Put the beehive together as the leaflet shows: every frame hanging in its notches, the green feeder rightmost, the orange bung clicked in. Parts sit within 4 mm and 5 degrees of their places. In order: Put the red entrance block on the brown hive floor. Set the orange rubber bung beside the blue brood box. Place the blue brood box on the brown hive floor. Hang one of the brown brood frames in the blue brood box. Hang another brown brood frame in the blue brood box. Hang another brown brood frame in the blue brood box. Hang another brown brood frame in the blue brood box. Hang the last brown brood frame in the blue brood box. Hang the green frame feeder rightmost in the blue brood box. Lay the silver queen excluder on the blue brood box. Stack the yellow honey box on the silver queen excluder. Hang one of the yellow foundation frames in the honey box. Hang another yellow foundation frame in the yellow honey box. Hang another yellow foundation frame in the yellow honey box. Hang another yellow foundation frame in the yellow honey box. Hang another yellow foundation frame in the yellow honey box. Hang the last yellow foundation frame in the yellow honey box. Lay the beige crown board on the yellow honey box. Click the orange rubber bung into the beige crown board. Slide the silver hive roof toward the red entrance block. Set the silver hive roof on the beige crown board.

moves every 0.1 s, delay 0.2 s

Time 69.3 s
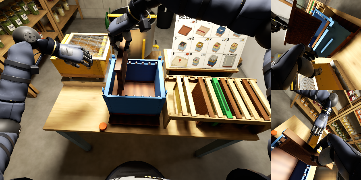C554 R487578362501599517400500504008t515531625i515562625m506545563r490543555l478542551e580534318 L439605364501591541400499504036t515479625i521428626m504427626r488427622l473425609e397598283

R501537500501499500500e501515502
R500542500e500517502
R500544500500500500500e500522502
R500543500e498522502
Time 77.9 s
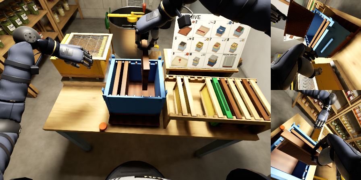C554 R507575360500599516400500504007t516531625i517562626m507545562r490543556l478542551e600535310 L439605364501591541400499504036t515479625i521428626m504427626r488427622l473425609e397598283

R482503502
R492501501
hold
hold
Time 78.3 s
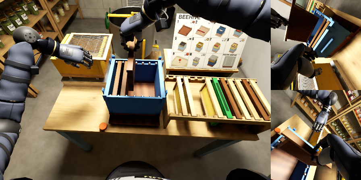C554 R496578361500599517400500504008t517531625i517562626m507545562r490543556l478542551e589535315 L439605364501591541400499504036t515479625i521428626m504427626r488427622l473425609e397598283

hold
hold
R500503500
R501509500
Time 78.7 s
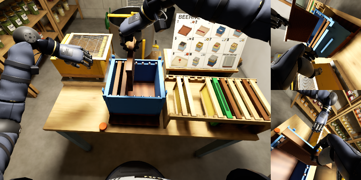C554 R496578361500599517400499504008t517531625i517562626m507545562r490543556l478542551e589535316 L438605364501591541400499504036t515479625i521428626m504427626r488427622l473425609e397598283

R501519500501500501500
R501528500e504512500
R501537500e502515501
R500542500e500519502
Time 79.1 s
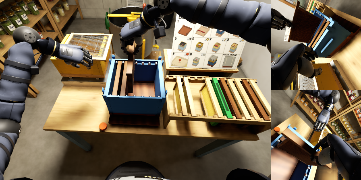C554 R496584362499598518400499504008t517531625i517562626m507545562r490543556l478542551e589538316 L439605364501591541400499504036t515479625i521428626m504427626r488427622l473425609e397598283

R500545500e499520502
R500543500
R500538499
R500532499
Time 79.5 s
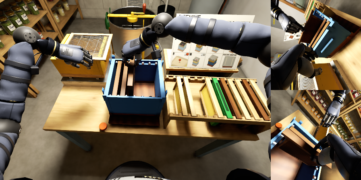C554 R496602362499598518400499504008t517531625i517562626m507545562r490543556l478542551e590546316 L439605364501591541400499504036t515479625i521428626m504427626r488427622l473425609e397598283

R500524500501500500500
R500517500
R500512500
R500509499
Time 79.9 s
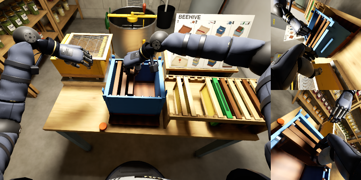C554 R496615362499598518400498504008t517531625i517562626m507545562r490543556l478542551e589553317 L439605364501591541400499504036t515479625i521428626m504427626r488427622l473425609e397598283

R500505499
R501503500
hold
hold
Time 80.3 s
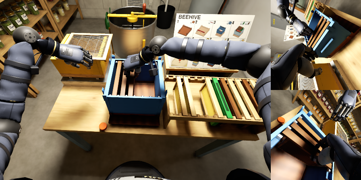C554 R496619362499598518400498504008t517531625i517562626m507545562r490543556l478542551e589556317 L439605364501591541400499504036t515479625i521428626m504427626r488427622l473425609e397598283

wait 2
Rt502517495i502484495
R500500500499500500500t500506499i500494499
R500499500t500499500i500501500
R500497499t500498500i500502500
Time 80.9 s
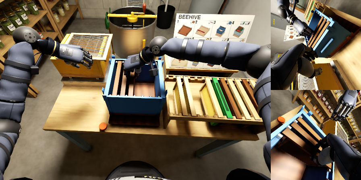C554 R496620362499598518400498504008t517531625i517562626m507545562r490543556l478542551e589556316 L439605364501591541400499504036t515479625i521428626m504427626r488427622l473425609e397598283

R501494499501500500500t500497499i500503499
R505490499t500496499i500503499e506491498
R509487498i499504500m500499505r500499502l501498502e507489498
R517484497t499498500i499502500m500499506r500498506l501497503
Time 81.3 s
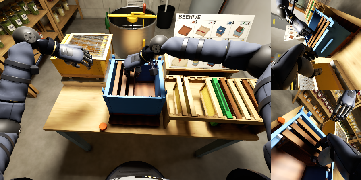C554 R497618362499598518400498504012t516528625i517565626m507545562r490543556l478542551e589556316 L439605364501591541400499504036t515479625i521428626m504427626r488427622l473425609e397598283

R527484495t499500500i499501500m500500506r500500505l500499504
R539485493m500500506r500499503l500499503
R547489491m500500506r500500502l500500502
R552491491i499499500m500499504r500500502l500500502e537495474
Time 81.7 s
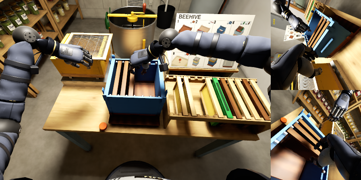C554 R506611360499598519400498504015t516525624i516568626m507544568r490541561l478540555e596551313 L439605364501591541400499504036t515479625i521428626m504427626r488427622l473425609e397598283

R553492490499500499500m500500502r500500502l500500502
R554492490r500500502
R554494490r500500502l501500502
R554497490m499500501r500500502
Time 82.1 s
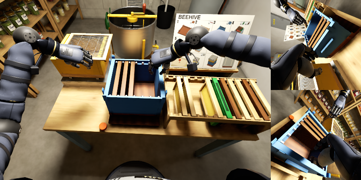C554 R529607356500598519400499504015t516526624i515567626m507543573r490541563l478539557e612550302 L438605364501591541400499504036t515479625i521428626m504427626r488427622l473425609e397598283

R554500490499501499500l500500502e525498467
R554504490r500499501l500500501
R554506491
R554509491
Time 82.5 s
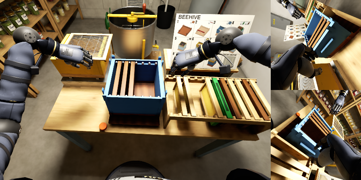C554 R552606352500598518400499505015t516526624i515567626m506543574r490541566l479539559e625551286 L438605364501591541400499504036t515479625i521428626m504427626r488427622l473425609e397598283

R554510491
R554511490
R553512490499501499500
R552514490
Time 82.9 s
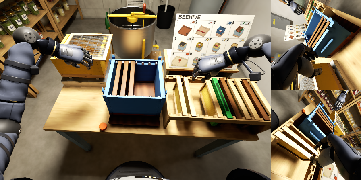C554 R576610347500598518400499505014t516526624i515567626m506543574r490540566l479539559e633552272 L438605364501591541400499504036t515479625i521428626m504427626r488427622l473425609e397598283

R551517491
R551519491
R549519491
R542517492
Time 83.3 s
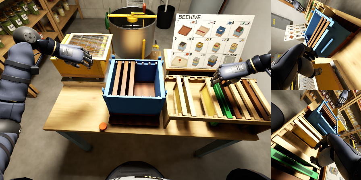C554 R599617343501598517400500506014t516526624i515567626m506543574r490540566l479539559e637553262 L439605364501591541400499504036t515479625i521428626m504427626r488427622l473425609e397598283

R534514494
R524510496
R515506497
R507503499
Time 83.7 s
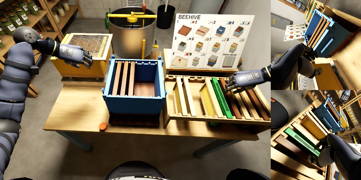C554 R616624340501598517400500506014t516526624i515567626m506543574r490540566l479539559e637554259 L438605364501591541400499504036t515479625i521428626m504427626r488427622l473425609e397598283

hold
hold
hold
R499502499
R499505499
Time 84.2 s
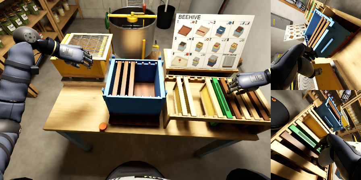C554 R619625340501598517400500506014t516526624i515567626m506543574r490540566l479539559e637554259 L438605364501591541400499504036t515479625i521428626m504427626r488427622l473425609e397598283

R500508499e500499503
R499510500t499504500i500494500e499500503
R499510500i500493500e500499504
R499510499t500504500i501493499e499501504
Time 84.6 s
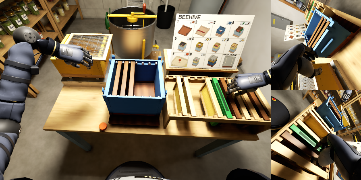C554 R619627339501599517400500506014t516526624i515567626m506543574r490540566l479539559e637554260 L438605364501591541400499504036t515479625i521428626m504427626r488427622l473425609e397598283

R500506501t500504500i501493499
R500506500t500501500i500497499
Rt501509498i501490497m500500499r500500499l500500499
Rt502517495i503483494m500500497r500500497l500500497
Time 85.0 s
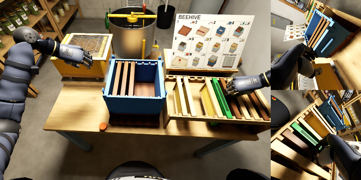C554 R619631339501598517400500506009t515528625i516562626m506543574r490540566l479539559e637554261 L439605364501591541400499504036t515479625i521428626m504427626r488427622l473425609e397598283

R501500500t503521493i504479492l501500497
R501497499t502521493m500500497r500500497
R501489499i503479492m500500497r500500497l501501498
R500480500m500500497l501501498
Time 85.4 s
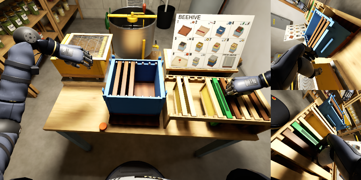C554 R619631339501598517400500506008t515529624i516561626m506543572r490540564l479539557e637554261 L439605364501591541400499504036t515479625i521428626m504427626r488427622l473425609e397598283

R499470500m500500497r500500497l500500498
R499461500m500500497r500500497l500500498
R500453500500500501500
R500449500m500500497r500501497l500501498
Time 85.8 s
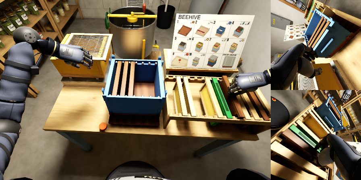C554 R619624339501598517400500506008t515530624i515561626m506544569r491540561l479540555e637553259 L438605364501591541400499504036t515479625i521428626m504427626r488427622l473425609e397598283

R499447500
R497446501m500500497
R493448503m500501498r499501499l500501499
R487452505
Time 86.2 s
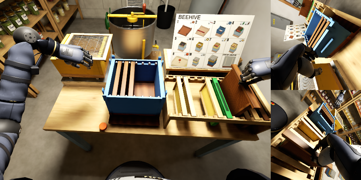C554 R619602339500598518400499506008t515530624i515561626m506544565r491541557l479541552e638550255 L438605364501591541400499504036t515479625i521428626m504427626r488427622l473425609e397598283

R477458508
R469464510m500501499r500502499
R461473512e495492518 Le500500501
R455481512
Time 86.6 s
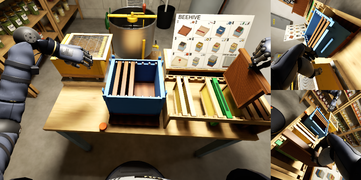C554 R613581342500598517400499506008t515530624i515561626m506545564r490541557l478542551e637548259 L438605364501591541400499504036t515479625i521428626m504427626r488427622l473425609e397598283

R450488511
R448494509500499500500
R447498508
R446500508
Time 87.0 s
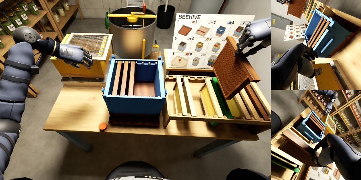C554 R594572347501599517400500506009t515530624i515561626m506545563r490543556l478542551e635545267 L439605364501591541400499504036t515479625i521428626m504427626r488427622l473425609e397598283

R446500508e489494523
R446499508e486491526
R446499508
R446499508501499501500
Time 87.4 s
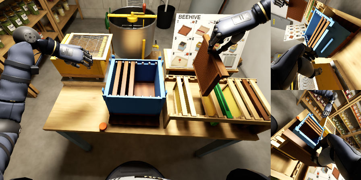C554 R570572350501599517400500505009t515530624i515561626m506545563r490543556l478542551e630544277 L438605364501591541400499504036t515479625i521428626m504427626r488427622l473425609e397598283

R446499508
R446500508e475494531
R446501508e473492530
R447502508e471494529
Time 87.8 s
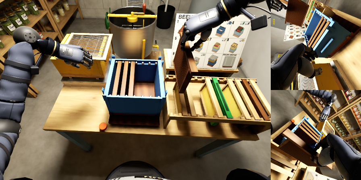C554 R547572354500599517400499505009t515530624i515561626m506545563r490543556l478542551e622541291 L438605364501591541400499504036t515479625i521428626m504427626r488427622l473425609e397598283

R448505508e468494528
R450508508500499500500
R456508507
R464508505
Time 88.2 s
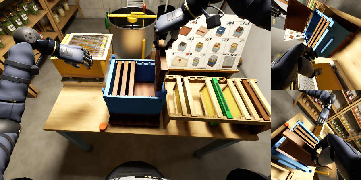C554 R523574358500599517400500504009t515530624i515561626m506545563r490543556l478542551e609538304 L439605364501591541400499504036t515479625i521428626m504427626r488427622l473425609e397598283

R475506503
R485504502
R493501501
hold
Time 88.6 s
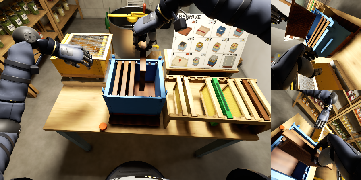C554 R507577360501599517400500504009t515530624i515561626m506545563r490543556l478542551e597538312 L439605364501591541400499504036t515479625i521428626m504427626r488427622l473425609e397598283

hold
hold
hold
R500504500500500501500
R500510500e503504499
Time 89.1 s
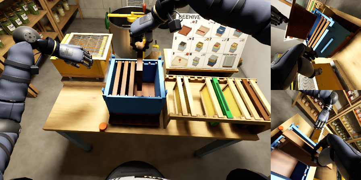C554 R505577361500599517400500504009t515530624i515561626m506545563r490543556l478542551e596539313 L438605364501591541400499504036t515479625i521428626m504427626r488427622l473425609e397598283

R501519500500500501500e502507500
R501528500500500501500e504512499
R500537499500500501500e504517499
R500542500e502519500
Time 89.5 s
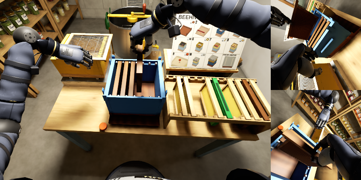C554 R505582361499599517400498504009t515530624i515561626m506545563r490543556l478542551e597541313 L439605364501591541400499504036t515479625i521428626m504427626r488427622l473425609e397598283

R500544500
R500543500
R500539499
R500532500
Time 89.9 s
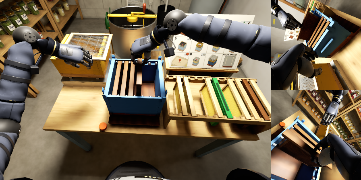C554 R505600361498599517400498504009t515530624i515561626m506545563r490543556l478542551e597549313 L439605364501591541400499504036t515479625i521428626m504427626r488427622l473425609e397598283

R500523500
R500517499e499505500
R499512499t503521493i504480492
R499508500
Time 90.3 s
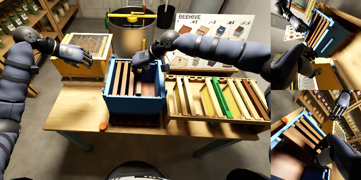C554 R505615361498599517400498504009t515530624i515561626m506545563r490543556l478542551e597557313 L439605364501591541400499504036t515479625i521428626m504427626r488427622l473425609e397598283

R500506500
R501504500
hold
hold
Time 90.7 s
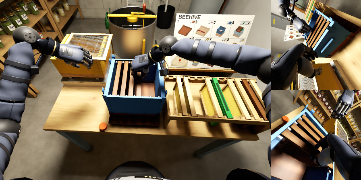C554 R505619361498599517400497504008t516530624i518561626m506545563r490543556l478542551e596558313 L439605364501591541400499504036t515479625i521428626m504427626r488427622l473425609e397598283

hold
R500500500t501516495i501484494
R500500500499500500500t501505499i500495499
R500499499t500499500i500501500
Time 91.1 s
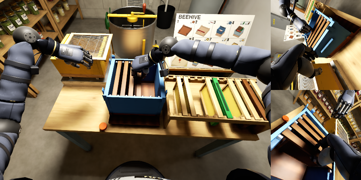C554 R505620361498599517400497504008t516530624i518561626m506545563r490543556l478542551e596558313 L439605364501591541400499504036t515479625i521428626m504427626r488427622l473425609e397598283

R501499499501500500500t500498500i500502500
R501497499t500497500i500503500
R502493500t500496500i500503500
R505487500t500497500i500503500
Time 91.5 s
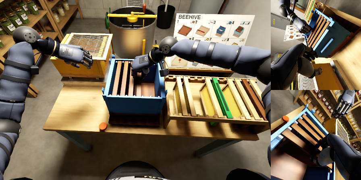C554 R505620361498599517400497504012t516528625i518563626m506545563r490543556l478542551e596558313 L439605364501591541400499504036t515479625i521428626m504427626r488427622l473425609e397598283

R510482499t499500500i500503500m500499503r500499502l500499501
R522480498i498502500m500499506r500497503l500498504
R535482497i498501499r500499505l500499503
R546489496m500500506r500499503l501499505e530494479
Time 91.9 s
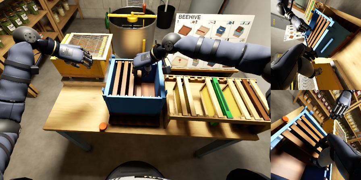C554 R508615361498598517400497504016t516525624i518566626m506545563r490543556l478541551e599556311 L439605364501591541400499504036t515479625i521428626m504427626r488427622l473425609e397598283

R552495494m500499505r500500502e533495474
R555501492i499500500r500501504l500500503
R555504491m500500503r500500504l500500502
R555505491499500499500m500500502l500500502
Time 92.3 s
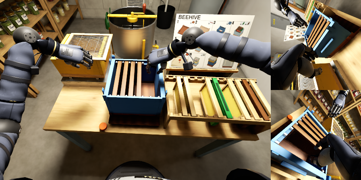C554 R526609359498598518400497504015t515526625i516568625m506544571r490541561l479540556e612554302 L438605364501591541400499504036t515479625i521428626m504427626r488427622l473425609e397598283

R554505491
R554505490r500499501e522499468
R555505490500501499500r500499501e520496468
R555505491e517497470
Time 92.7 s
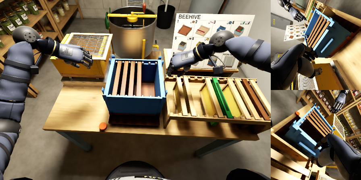C554 R550611355498598517400498504015t515526625i515568625m506543574r490541565l478540559e624555288 L438605364501591541400499504036t515479625i521428626m504427626r488427622l473425609e397598283

R554506491r500500501e514499472
R554505491e511498476
R555505491
R555505490499500499500
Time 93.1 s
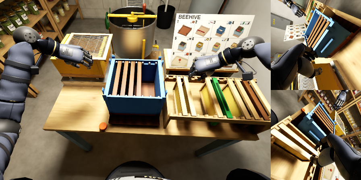C554 R574613351499598518400498505015t515526625i515568625m506543574r490540566l478540559e632554274 L438605364501591541400499504036t515479625i521428626m504427626r488427622l473425609e397598283

R554505490
R554505491500501499500
R555505491
R555505491
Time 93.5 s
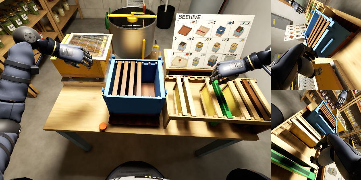C554 R598615347499599517400499505015t515526625i515568625m506543574r490540566l478540559e636554265 L438605364501591541400499504036t515479625i521428626m504427626r488427622l473425609e397598283

R554505491
R554507490499500499500
R552509491
R548512491e497502511
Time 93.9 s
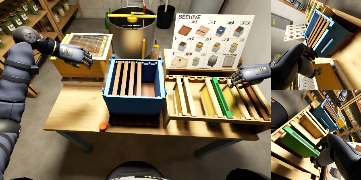C554 R622618343500598518400499506015t515526625i515568625m506543574r490540566l478540559e637554261 L438605364501591541400499504036t515479625i521428626m504427626r488427622l473425609e397598283

R542513492
R531511494
R519509495
R509505498
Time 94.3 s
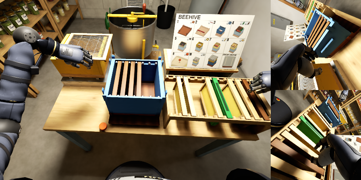C554 R644622339500598517400499506015t515526625i515568625m506543574r490540566l478540559e635556265 L438605364501591541400499504036t515479625i521428626m504427626r488427622l473425609e397598283

R502501499500500499500
R500500500
hold
hold
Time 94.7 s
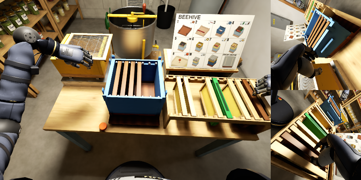C554 R649625337501599517400500506015t515526625i515568625m506543574r490540566l478540559e634557268 L438605364501591541400499504036t515479625i521428626m504427626r488427622l473425609e397598283

R500503500
R500507500
R499511500
R499513500t500505500i500496500
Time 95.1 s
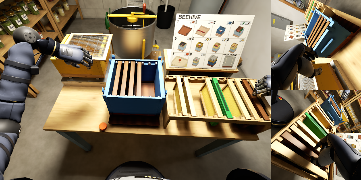C554 R649626337501599517400500506015t515526625i515568625m506543574r490540566l478540559e634557268 L438605364501591541400499504036t515479625i521428626m504427626r488427622l473425609e397598283

R500511500i500495500
R500508500t499505500i500495500
R500504500t499505500i500494500
R500502500t500507498i501493498r500500499
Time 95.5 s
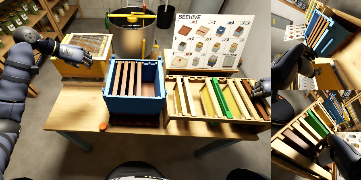C554 R649631337501599517400500506010t515529625i515565626m506543574r490540566l478540559e634559269 L438605364501591541400499504036t515479625i521428626m504427626r488427622l473425609e397598283

Rt502514495i503486495m500500497r500500497l501500498
R500500500t503520492i504480492
R500498500i503481493m500500497r500500497l501500497
R500493500m500500497r500500497
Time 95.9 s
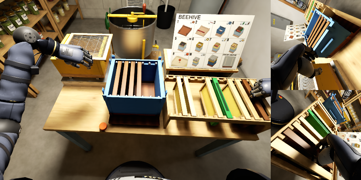C554 R649632338501598517400500506007t515531624i516563625m506543573r490540564l479540558e633560270 L439605364501591541400499504036t515479625i521428626m504427626r488427622l473425609e397598283

R500482500t501519494i502481493m500500497r500500497l500500498
R500472500m500500497r500500497l500500498
R500461499
R499453499m500500497r500500497l500501498
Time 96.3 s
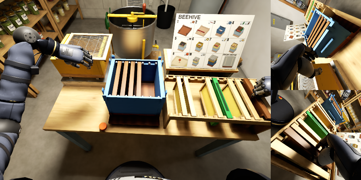C554 R649627338501599517400500506007t516531624i515562625m506544569r490540561l479540555e634559269 L438605364501591541400499504036t515479625i521428626m504427626r488427622l473425609e396598283

R499448500
R499446500t502520493m500500497r500501498l500501498
R499445500
R497447501m500501498r499501499l500501498e500486502 Le500500500
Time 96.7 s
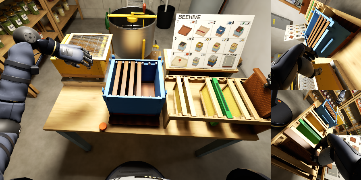C554 R649606338501598517400500506007t515531624i515562625m507544566r491540558l479541553e636553264 L438605364501591541400499504036t515479625i521428626m504427626r488427622l473425609e397598283

R490451504
R481455508
R470462512m500501499r500501499
R461470514
